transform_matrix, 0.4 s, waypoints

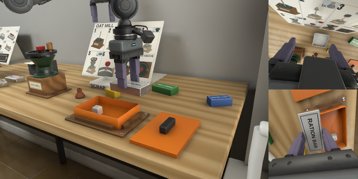R 263 -346 108, 0 -1 -100, -99 11 0, 48. L 568 -13 285, 0 0 -100, 0 -100 0, 94. Base. Camera -223 -679 285, 79 51 -33, 53 -85 -5
right matrix: -0.110 -0.994 0.000 0.263 -0.994 0.110 -0.006 -0.346 0.006 -0.001 -1.000 0.108; gripper: 0.048
left matrix: 1.000 0.000 0.000 0.568 0.000 -1.000 0.000 -0.013 0.000 0.000 -1.000 0.285; gripper: 0.094
base: 0.000 0.000 0.000

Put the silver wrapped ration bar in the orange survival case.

right matrix: -0.006 -1.000 -0.001 0.234 -1.000 0.006 -0.001 -0.322 0.001 0.001 -1.000 0.083; gripper: 0.046
